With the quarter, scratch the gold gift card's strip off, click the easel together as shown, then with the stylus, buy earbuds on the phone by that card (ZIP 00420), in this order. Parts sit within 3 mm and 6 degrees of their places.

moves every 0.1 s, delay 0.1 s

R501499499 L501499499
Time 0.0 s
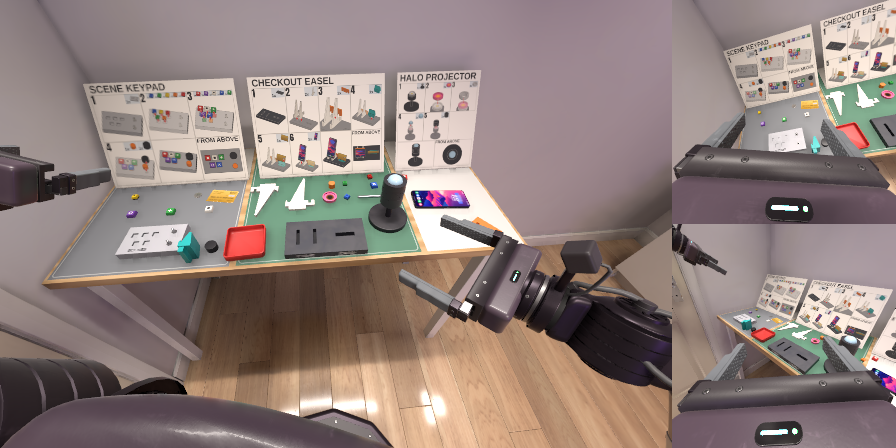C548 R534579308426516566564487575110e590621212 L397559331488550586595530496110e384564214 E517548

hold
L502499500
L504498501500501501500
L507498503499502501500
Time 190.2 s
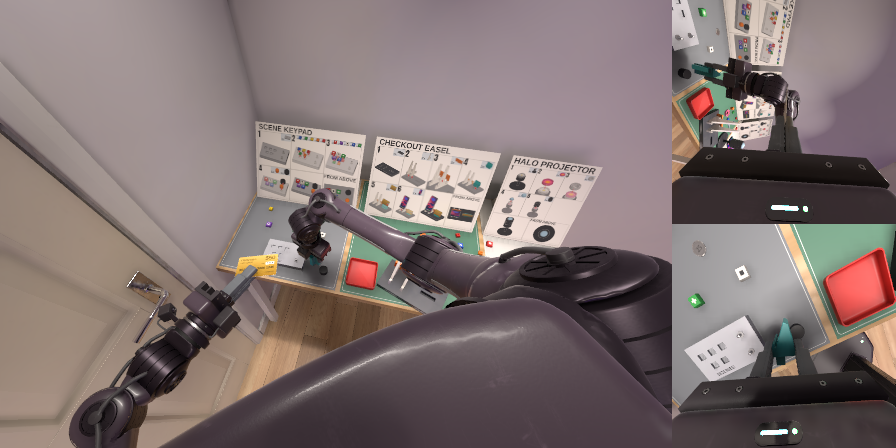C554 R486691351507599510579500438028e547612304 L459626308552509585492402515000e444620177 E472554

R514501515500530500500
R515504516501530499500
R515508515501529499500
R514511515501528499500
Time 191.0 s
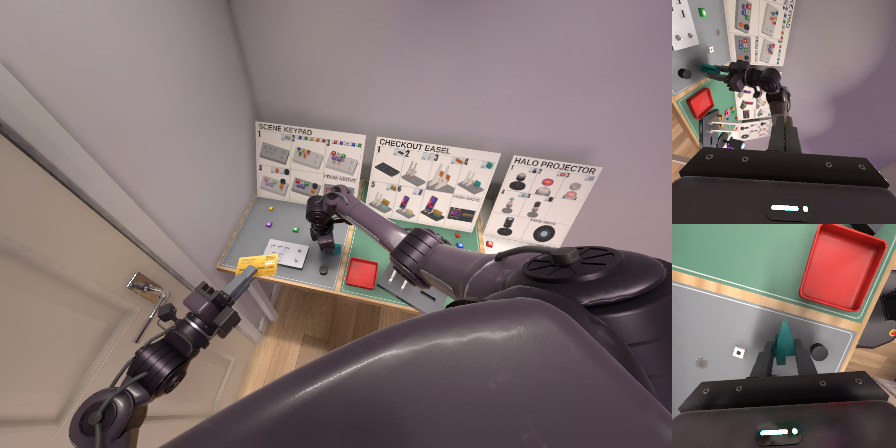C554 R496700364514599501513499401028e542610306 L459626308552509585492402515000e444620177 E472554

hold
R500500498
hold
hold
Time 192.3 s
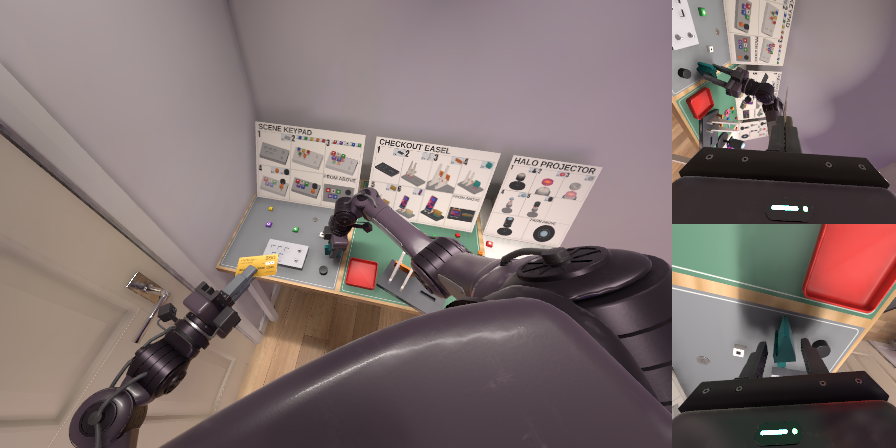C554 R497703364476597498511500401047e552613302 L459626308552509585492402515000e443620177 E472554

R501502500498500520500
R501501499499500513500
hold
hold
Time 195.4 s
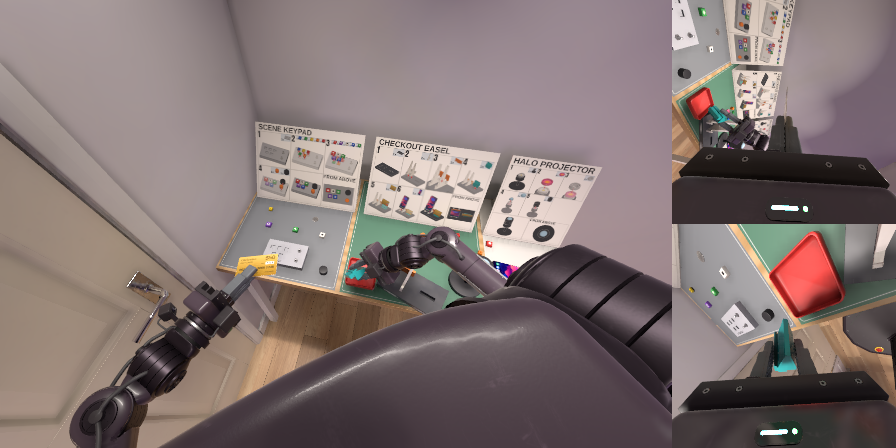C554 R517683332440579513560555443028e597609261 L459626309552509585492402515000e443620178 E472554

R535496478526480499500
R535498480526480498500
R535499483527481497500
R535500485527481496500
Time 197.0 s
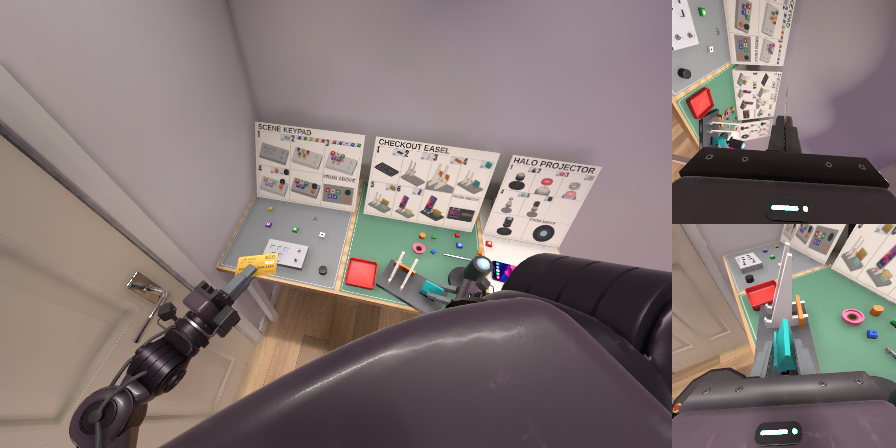C554 R574697326428550548555501583028e612591255 L458626309552509585492402515000e442620178 E472554

R500499498500500500500
hold
hold
hold
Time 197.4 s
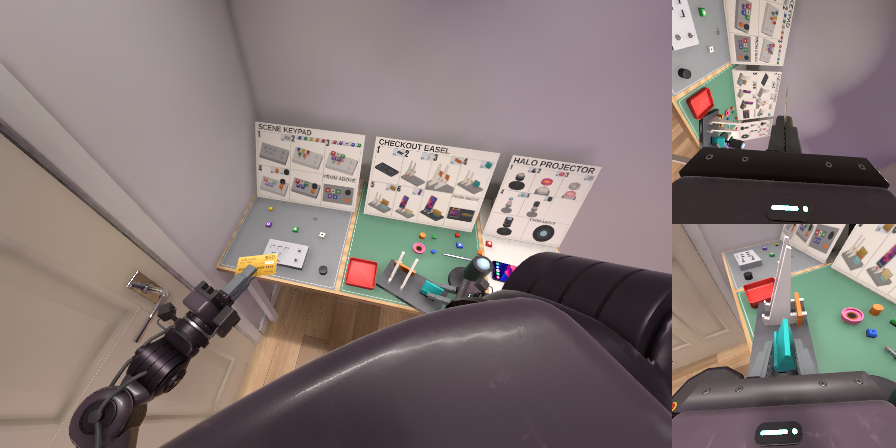C554 R575698326428550548555500583028e612592256 L458626309552509585492402515000e443620178 E472554

hold
hold
R499500498
R499501498501501500500e501499503
R499502499
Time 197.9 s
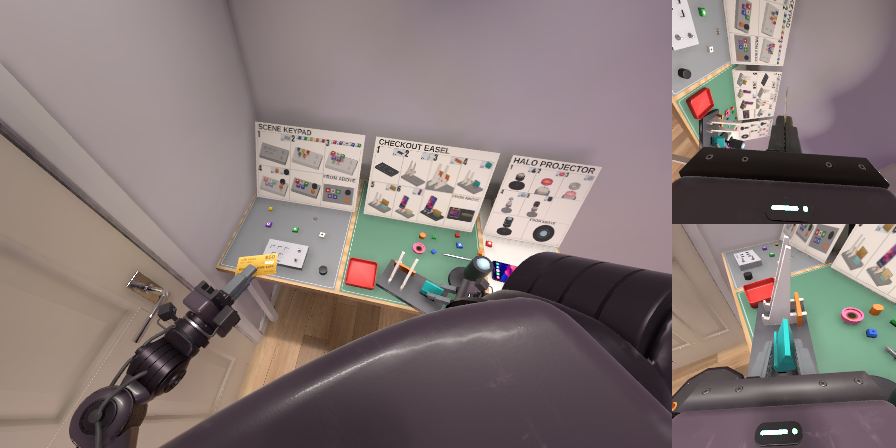C554 R575698326428550548555500583028e612592256 L458626309552509585492402515000e443620178 E472554

R499503499
R499504499
R500505499
R500506499
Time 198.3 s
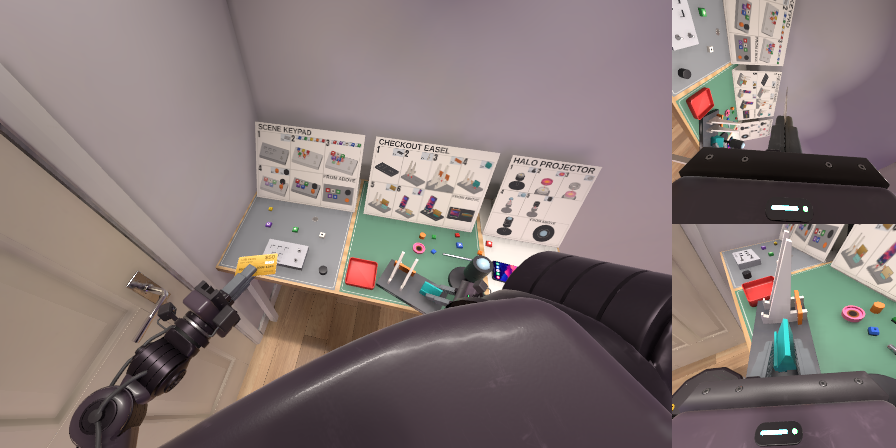C554 R575700326428550549556500583028e611593257 L458626309552509585492402515000e443620178 E472554

R499506499
hold
hold
hold
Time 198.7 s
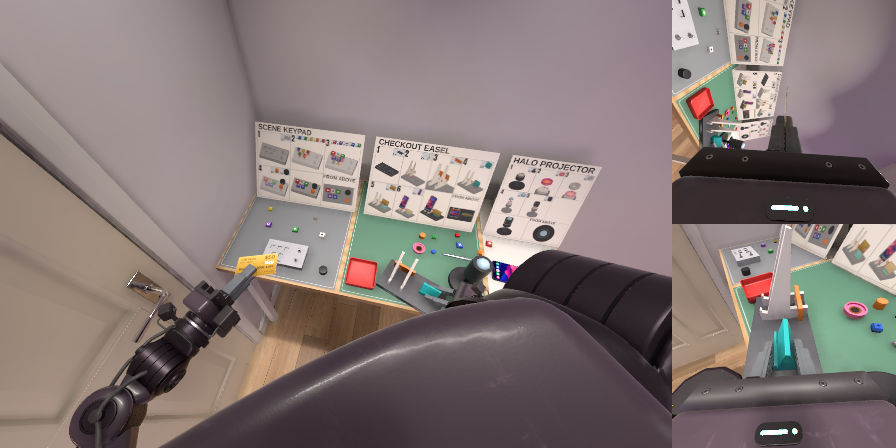C554 R575703326428550549556500583028e610595258 L458626309552509585492402515000e443620178 E472554

R500501499
R500503499
R500504498
R500504498
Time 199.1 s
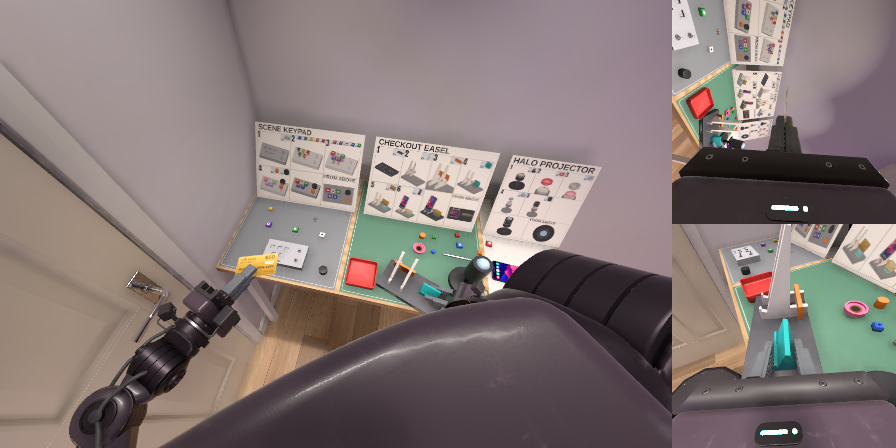C554 R575703326428549549556500583028e609596259 L458626309552509585492402515000e443620178 E472554

hold
hold
hold
R500502498 L510490504505505511500
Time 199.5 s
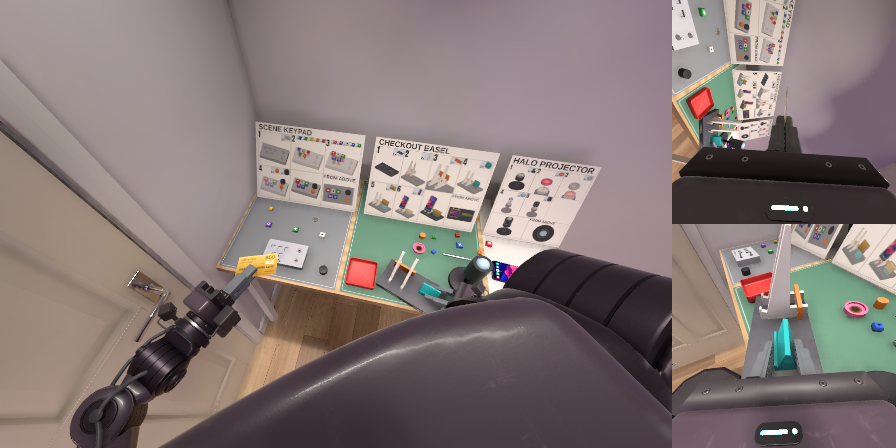C554 R575703327428549549556500583028e609596259 L459626309552509585492402515000e443620179 E472554

R500500498499500499519 L520481509511510522500
L522481510513511525500
L521486508513512524500
L521491507514513524500
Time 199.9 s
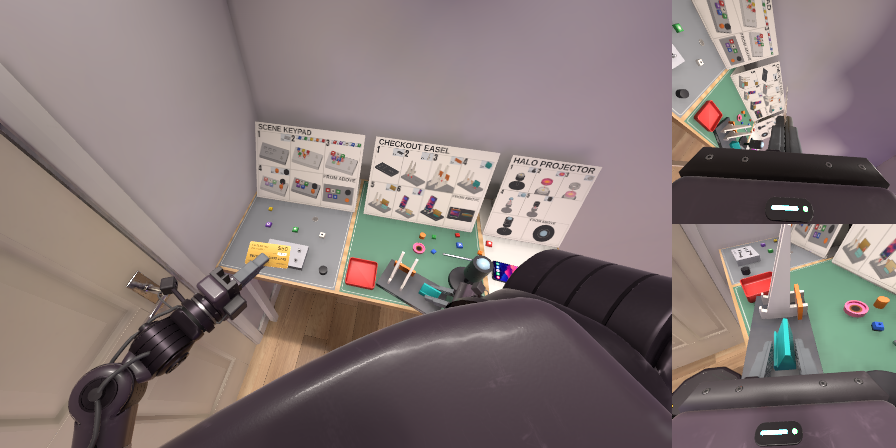C554 R575703326428550549556500583038e609596259 L467619313560514579523403499000e436621184 E472554

R499499499500500500500 L520494507514513524500e483502526
L520496507515513522500
L521498507516514521500
L520500507516514521500
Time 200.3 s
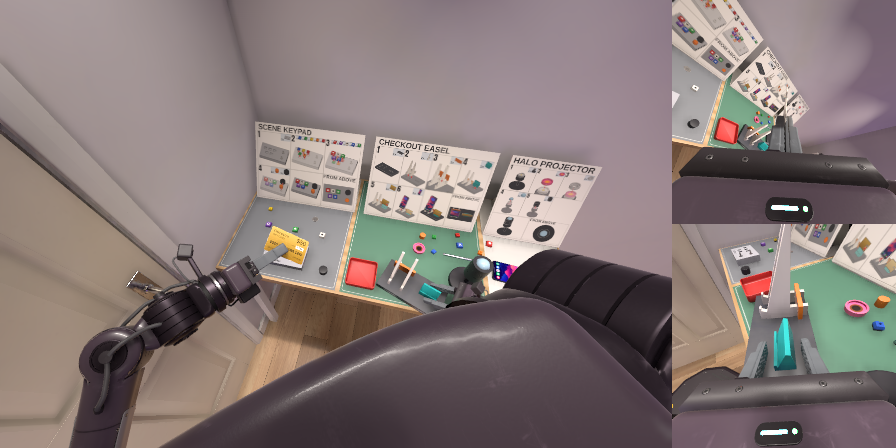C554 R575703326428550549556500583047e609596259 L476617317569520569553420471000e428622195 E472554

R501497498 L519502507517514521500
R508490493 L520504506518515520500
R515482488 L521506506518516518500
R516473486499500501500 L521508507518517517500e495496531
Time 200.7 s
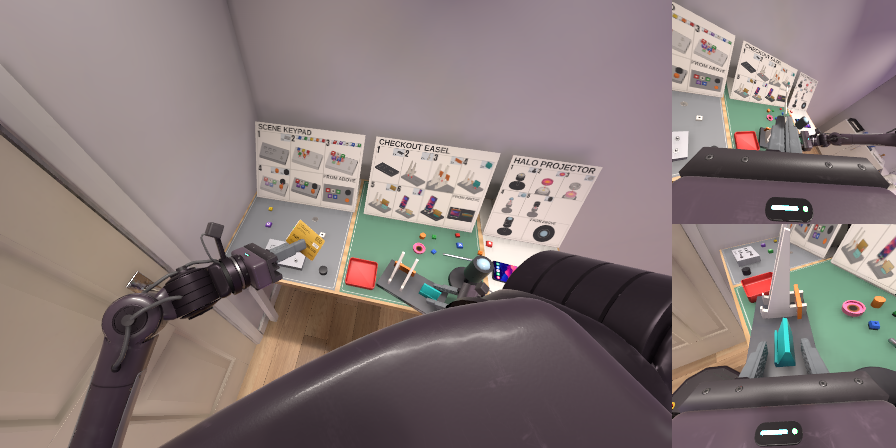C554 R577701324428550548556500583047e611594257 L485619320576527559563451440000e421620207 E472554

R512467488497501503472 L520512507518516517500
R499466494490502506500 L521517507519516517500
R484467499483503510500 L519520507518516515500
R475469502477504513500 L511513505511510509500
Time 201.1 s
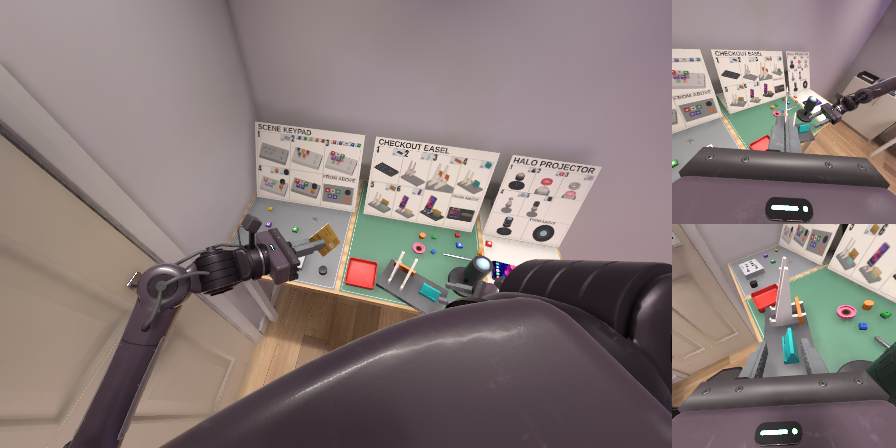C554 R579687321426551544558513581047e617581253 L495626325582533547553488416000e418618220 E472554

R471470504474505514500
R470471504473505513500
R471471503472505512500e502495505
R471472503471505511500e498506500
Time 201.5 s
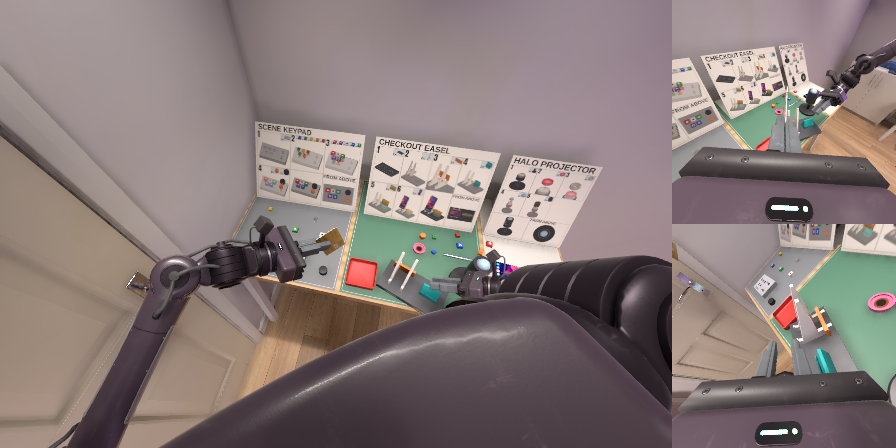C554 R567674322419551530557554562019e620574254 L497628325583534544548496412000e418617224 E472554

R471472504471505510500e494516497
R472472504470505508500e492521500
R472472503470504507500e491523505
R472473503470504506500e493519512
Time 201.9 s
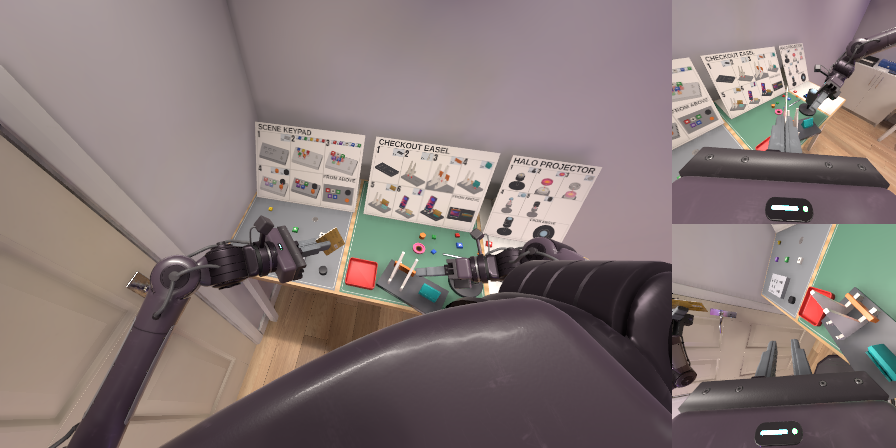C554 R555662325414549514551582525019e618579254 L497628325583534544548495413000e418617224 E472554

R473473503470504505500
R473473503469504504500
R473474503469504503500e498503527
R473475503469503501500e498500531
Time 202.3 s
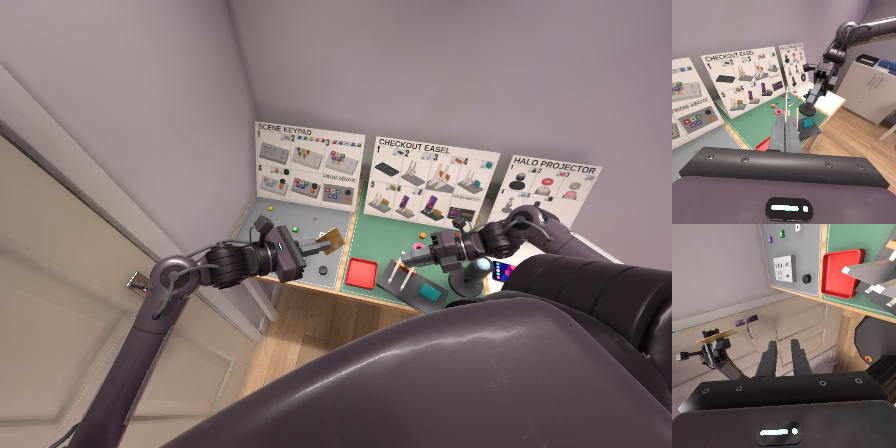C554 R543650327411546497546587481019e616585260 L497628325583534544548495413000e418617224 E472554

R472474503469503500500e497500532
R473475503469503499500e497496533
R473476502469503497500e496494535
R473477503469502496500e494492537
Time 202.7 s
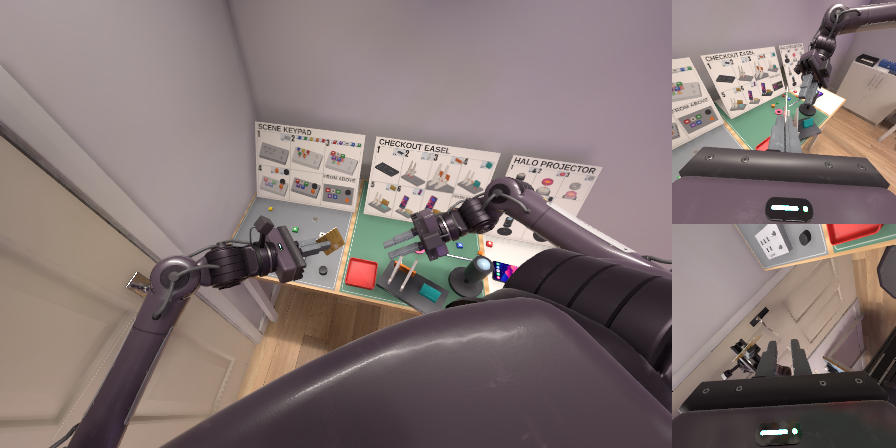C554 R531640328411541480545567441019e615585273 L497628325583534544548495413000e418617224 E472554

R473478503470502495500e492491538
R474479503470502494500e490491537
R474481503471501493500e487491537
R475485503473501493500e484497534
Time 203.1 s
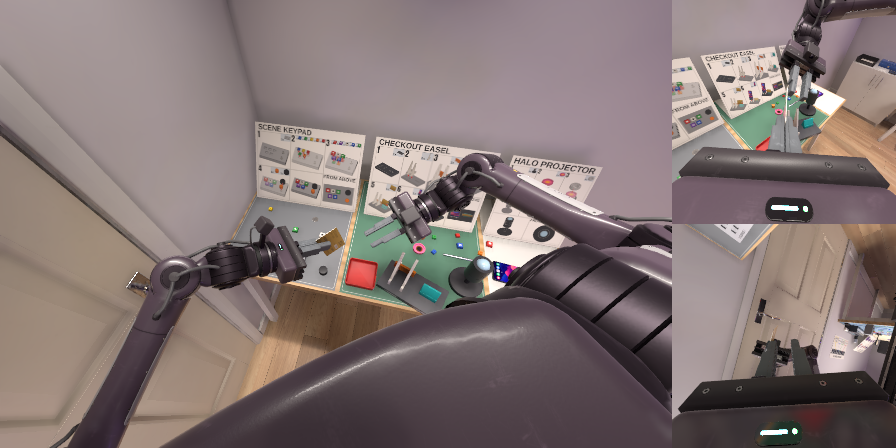C554 R519631330414535463547529417019e612581288 L497628325583534544548495413000e418617224 E472554

R476487503475501492500e479507529
R481491501481500494500e480510522
R491495500491500497500
hold
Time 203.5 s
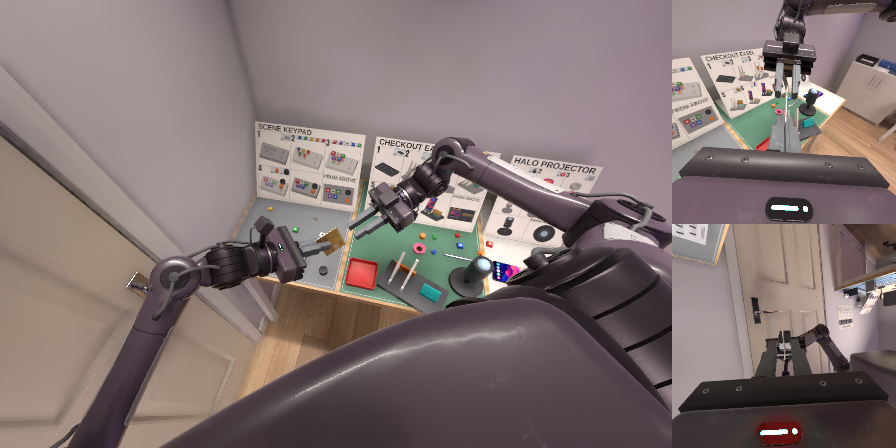C554 R510626332417530453548496412019e604582300 L497628325583534544548495413000e419617223 E472554

hold
R500499497
hold
R498499498 L498500499
